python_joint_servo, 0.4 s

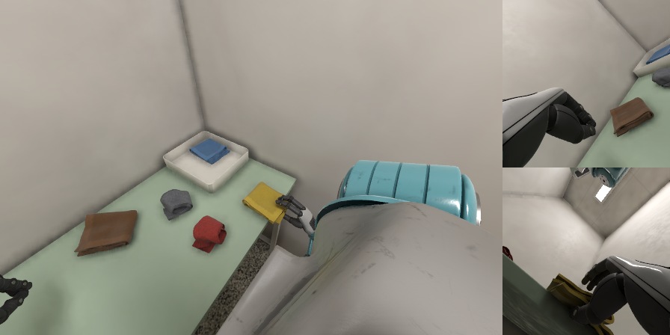R joints -17 0 47 68 153 -91 -134, 261 -411 829, 99 8 -6, 6 0 100, 45, tips 15 16 124, 21 77 126, 4 74 125. L joints 24 38 -31 127 13 -53 31, 513 139 964, 48 -20 -85, -78 33 -52, 0, tips 14 -41 124, 21 -51 126, 4 -50 125. Torso joints 309. Base. Head -52 44. Camera 118 -65 1369, 44 -57 -69, -79 -62 0
right.servo_j([-0.288, -0.003, 0.827, 1.190, 2.678, -1.589, -2.342])
right.gripper.move(0.045)
right.move_thumb(0.015, 0.016, 0.124)
right.move_index(0.021, 0.077, 0.126)
right.move_middle(0.004, 0.074, 0.125)
left.servo_j([0.413, 0.658, -0.542, 2.225, 0.232, -0.925, 0.545])
left.gripper.move(0.000)
left.move_thumb(0.014, -0.041, 0.124)
left.move_index(0.021, -0.051, 0.126)
left.move_middle(0.004, -0.050, 0.125)
torso.move(0.309)
base.move(0.000, 0.000, 0.000)
head.move(-0.907, 0.767)

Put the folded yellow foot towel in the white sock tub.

right.servo_j([-0.283, -0.001, 0.825, 1.179, 2.676, -1.587, -2.340])
right.gripper.move(0.031)
right.move_thumb(0.015, 0.022, 0.124)
right.move_index(0.021, 0.067, 0.126)
right.move_middle(0.004, 0.066, 0.125)
left.servo_j([0.414, 0.658, -0.543, 2.224, 0.232, -0.924, 0.545])
left.move_thumb(0.016, -0.044, 0.123)
left.move_index(0.021, -0.047, 0.125)
left.move_middle(0.004, -0.049, 0.125)
